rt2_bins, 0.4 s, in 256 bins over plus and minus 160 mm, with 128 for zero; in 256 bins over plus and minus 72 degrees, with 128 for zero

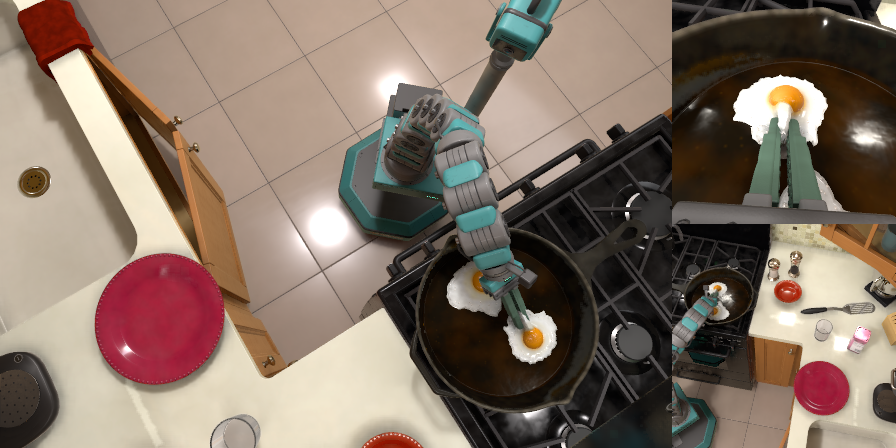R 585 252 1049, 56 58 -59, 72 -69 0, 6. Camera 714 -115 2110, -23 -5 -97, -20 98 0

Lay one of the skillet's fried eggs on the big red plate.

0 128 128 128 128 128 128 234
